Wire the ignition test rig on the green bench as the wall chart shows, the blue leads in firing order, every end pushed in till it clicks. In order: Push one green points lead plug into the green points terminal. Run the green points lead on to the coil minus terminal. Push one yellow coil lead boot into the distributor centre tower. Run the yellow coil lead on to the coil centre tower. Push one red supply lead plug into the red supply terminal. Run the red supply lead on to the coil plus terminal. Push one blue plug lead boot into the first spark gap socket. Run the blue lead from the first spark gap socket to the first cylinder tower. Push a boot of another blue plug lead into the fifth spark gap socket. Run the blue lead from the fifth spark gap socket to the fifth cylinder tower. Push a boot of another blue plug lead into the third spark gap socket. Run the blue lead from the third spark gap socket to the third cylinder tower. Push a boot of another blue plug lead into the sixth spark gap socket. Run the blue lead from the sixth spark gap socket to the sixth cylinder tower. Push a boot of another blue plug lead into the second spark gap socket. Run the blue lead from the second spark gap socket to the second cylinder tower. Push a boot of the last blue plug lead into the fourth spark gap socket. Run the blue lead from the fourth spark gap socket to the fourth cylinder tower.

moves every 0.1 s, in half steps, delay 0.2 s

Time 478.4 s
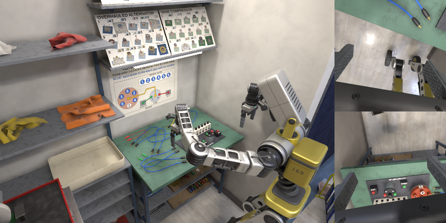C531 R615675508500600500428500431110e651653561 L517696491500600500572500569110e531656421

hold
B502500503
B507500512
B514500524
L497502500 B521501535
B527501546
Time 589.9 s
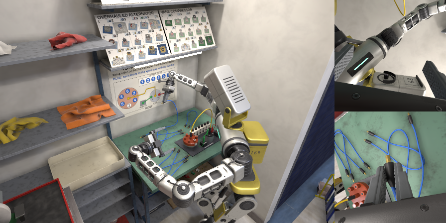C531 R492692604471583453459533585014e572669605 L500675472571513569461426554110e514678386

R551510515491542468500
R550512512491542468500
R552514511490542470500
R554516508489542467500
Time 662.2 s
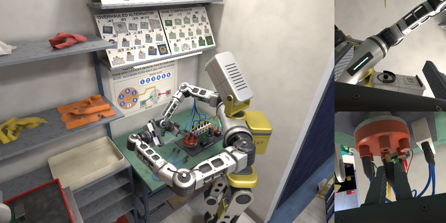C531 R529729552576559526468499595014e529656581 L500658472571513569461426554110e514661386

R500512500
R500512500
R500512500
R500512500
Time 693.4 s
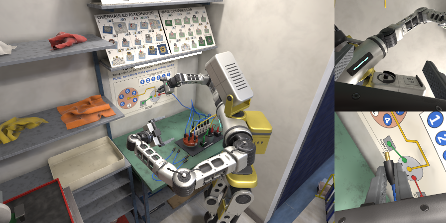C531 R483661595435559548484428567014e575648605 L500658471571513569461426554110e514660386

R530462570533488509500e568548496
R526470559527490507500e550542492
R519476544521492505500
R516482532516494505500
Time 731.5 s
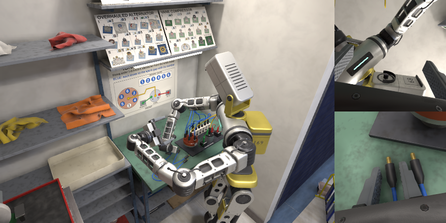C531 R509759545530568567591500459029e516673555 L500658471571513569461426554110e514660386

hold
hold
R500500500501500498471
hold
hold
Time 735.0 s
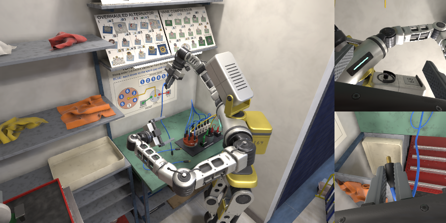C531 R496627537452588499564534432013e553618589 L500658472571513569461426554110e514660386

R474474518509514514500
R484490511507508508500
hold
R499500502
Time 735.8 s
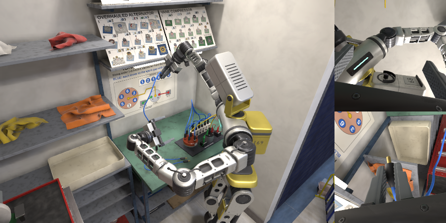C531 R489615541437577512547549427013e553614586 L500658472571513569461426554110e514660386

hold
hold
hold
hold
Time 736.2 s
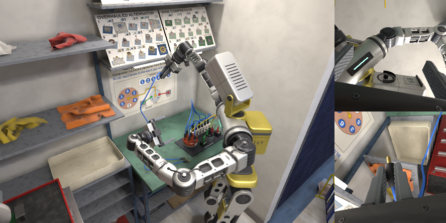C531 R489615541438577512548549427013e553614586 L500658472571513569461426554110e514660386

hold
hold
hold
hold
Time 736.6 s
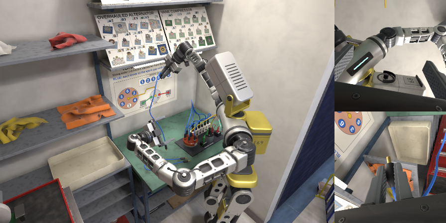C531 R489615541438577512548549427013e553614586 L500658471571513569461426554110e514660386

hold
hold
hold
hold
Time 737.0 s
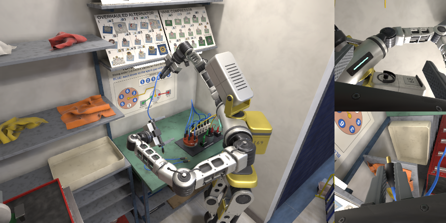C531 R489615541438577512548549427013e553614586 L500658471571513569461426554110e514660386

hold
hold
hold
hold
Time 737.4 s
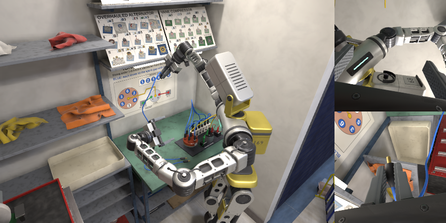C531 R489615541438577512548549427013e553614586 L500658471571513569461426554110e514660386

hold
hold
hold
hold
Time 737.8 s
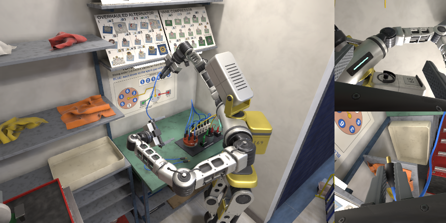C531 R489615541438577512548549427013e553614586 L500658472571513569461426554110e514660386

hold
hold
hold
hold
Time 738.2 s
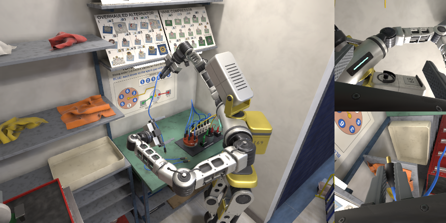C531 R489615541438577512548549427013e553614586 L500658472571513569461426554110e514660386

hold
hold
hold
hold
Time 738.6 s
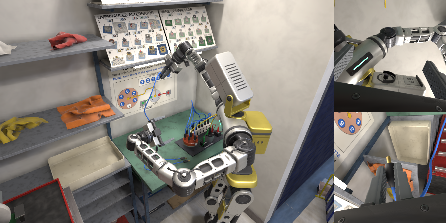C531 R489615541438577512548549427013e553614586 L500658472571513569461426554110e514660386

hold
hold
hold
hold
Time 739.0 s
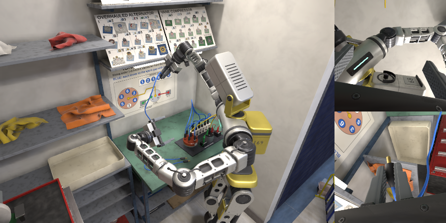C531 R489615541438577512548549427013e553614586 L500658472571513569461426554110e514660386

hold
hold
hold
hold
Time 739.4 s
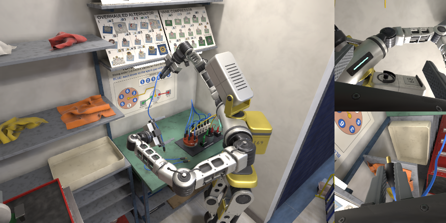C531 R489615541438577512548549427013e553614586 L500658472571513569461426554110e514660386

hold
hold
hold
hold
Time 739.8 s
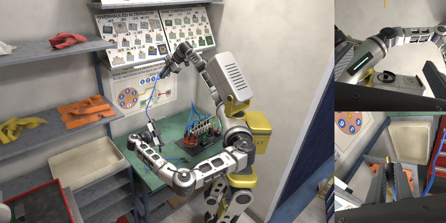C531 R489615541438577512548549427013e553614586 L500658471571513569461426554110e514660386

hold
hold
hold
hold
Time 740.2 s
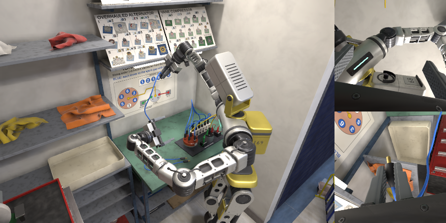C531 R489615541438577512548549427013e553614586 L500658472571513569461426554110e514660386

hold
hold
hold
hold
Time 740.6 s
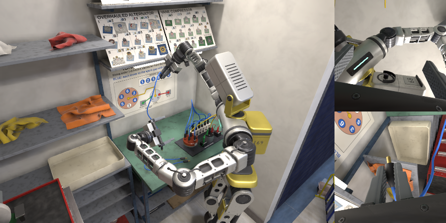C531 R489615541438577512548549427013e553614586 L500658472571513569461426554110e514660386

hold
hold
hold
hold
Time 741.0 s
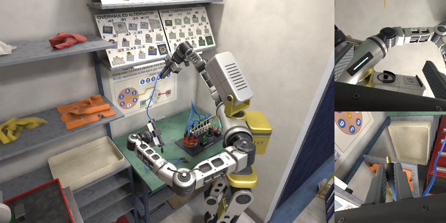C531 R489615541438577512548549427013e553614586 L500658472571513569461426554110e514660386

hold
hold
hold
hold
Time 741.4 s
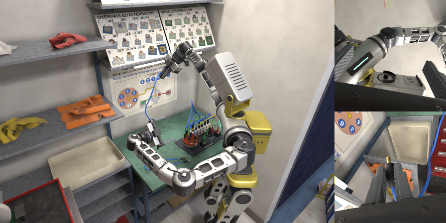C531 R489615541438577512548549427013e553614586 L500658472571513569461426554110e514660386

hold
hold
hold
hold
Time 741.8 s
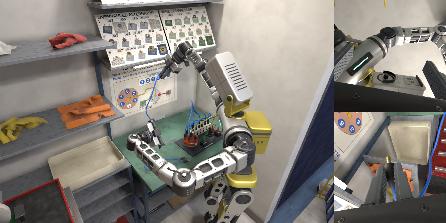C531 R489615541438577512548549427013e553614586 L500658472571513569461426554110e514660386

hold
hold
hold
hold
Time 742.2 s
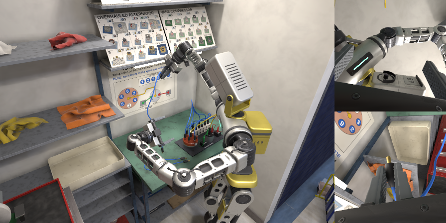C531 R489615541438577512548549427013e553614586 L500658472571513569461426554110e514660386

hold
hold
hold
hold
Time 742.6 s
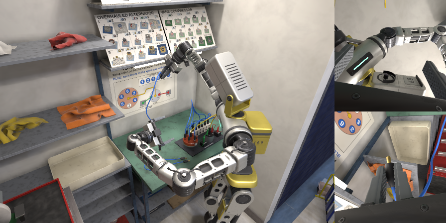C531 R489615541438577512548549427013e553614586 L500658472571513569461426554110e514660386

hold
hold
hold
hold
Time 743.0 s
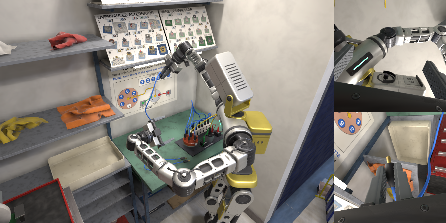C531 R489615541438577512548549427013e553614586 L500658472571513569461426554110e514660386

R483506510508508503500
R466516522516516505500e493492490
R451540536525522503500
R446560550530524500500
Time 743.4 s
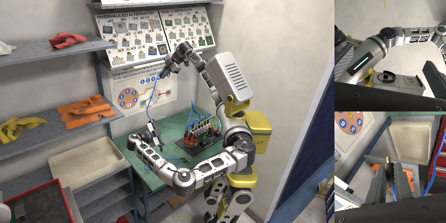C531 R489615541437577512547550427013e552614585 L500658472571513569461426554110e514660386

R446582560532522494500
R448594564530518487500
R456602567526514485500e476528502
R463604570521510481500e482532507
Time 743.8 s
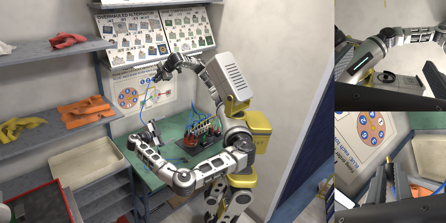C531 R477628552443571540535565433013e548616584 L500658471571513569461426554110e514660386

R472606574515506476500e489538514
R481608580509500474500e496544522
R491604583500494473500e512544531
R503598584491490471500
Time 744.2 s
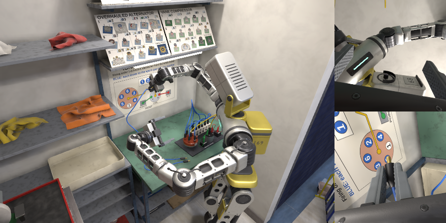C531 R468650567457571556540570441013e544623585 L500658471571513569461426554110e514660386

R511590586484486471500
R520586584480484470500
R528578583476482472500
R533570579473480473500
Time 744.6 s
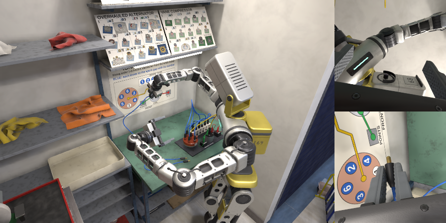C531 R468672585470581550558557442013e548633593 L500658471571513569461426554110e514660386

R540564574472478474500
R546562572472476474500
R552558571473476475500
R559556568474476478500
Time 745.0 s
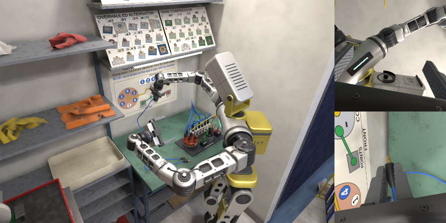C531 R475688602483594529576532443013e556641599 L500658472571513569461426554110e514660386

R568554566475474479500
R577554564477474481500
R586552559477472483500e532516511
R595550550479470485500e542516511
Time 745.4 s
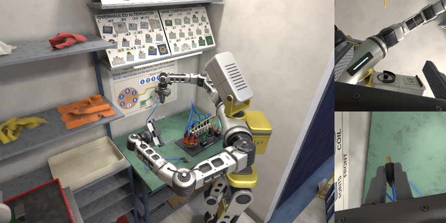C531 R486699616494599510587510452013e561647602 L500658471571513569461426554110e514660386

R602546541480468490500e550518512
R605546530479466492500
R602542513476462495500
R596538494474458495500
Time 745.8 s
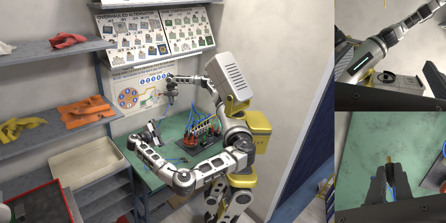C531 R508711628507599492596491474013e570651604 L500658471571513569461426554110e514660386

R581532475468456496500
R564528460465454497500
R548524448464454495500
R539522437461454496500
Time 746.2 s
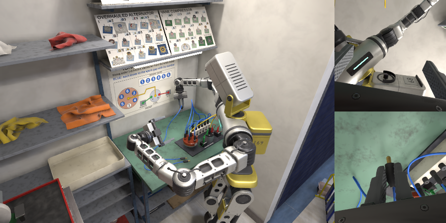C531 R528720628515596475599486507013e581655606 L500658472571513569461426554110e514660386

R532522427460456497500
R532522419462458497500
R538524411465462497500
R546526404471470499500
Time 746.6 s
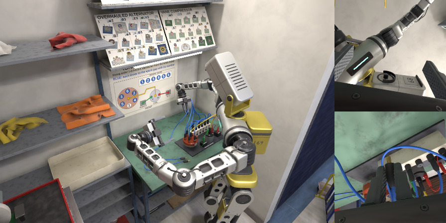C531 R537725615529585457590491543014e582656606 L500658472571513569461426554110e514660386

R547522413481482499500
R546516427491492498500
R538512446
R527508463
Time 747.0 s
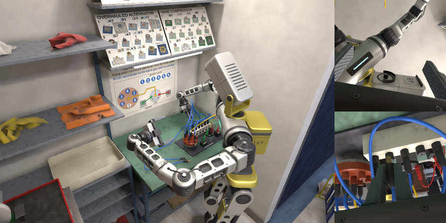C531 R546730595541575448578501563014e586656606 L500658471571513569461426554110e514660386

R513502480
hold
hold
R499500502
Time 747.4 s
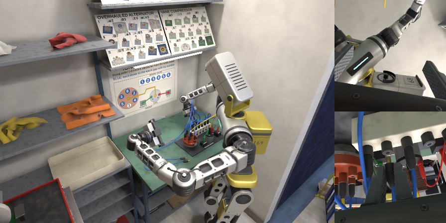C531 R553732587542574448577501563014e592656605 L500658471571513569461426554110e514660386

hold
hold
R500502500
R500506503
R500510503
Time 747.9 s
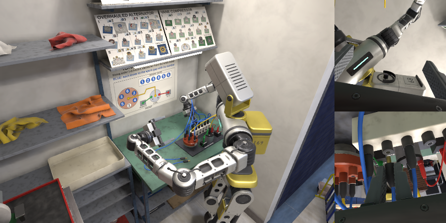C531 R552732587542574448577501563014e592656605 L500658472571513569461426554110e514660386

R502512501
R502512501
R502510501
R500512500
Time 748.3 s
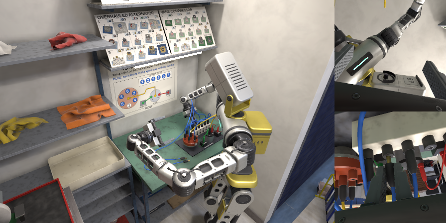C531 R552734587542574448577501563014e591656605 L500658472571513569461426554110e514660386

R502514501502498501500
R502516501
R502516501
R502518501503500502500
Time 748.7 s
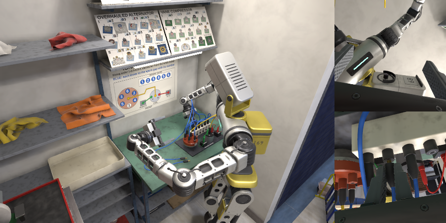C531 R553736587542574448577502564014e590656605 L500658471571513569461426554110e514660386

R502520501
R502520501
hold
hold
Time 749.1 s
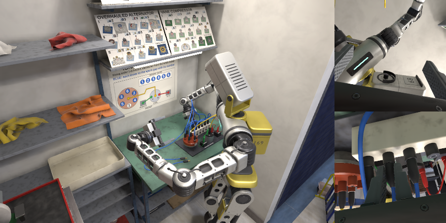C531 R553737587542574448577502564014e589656606 L500658471571513569461426554110e514660386

hold
R502516501
R502510501
R502504501505500504513
hold
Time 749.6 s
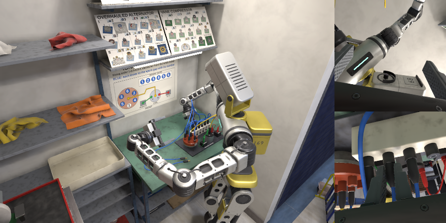C531 R553737587542574447577502564014e588657606 L500658471571513569461426554110e514660386

R500502500
hold
hold
hold
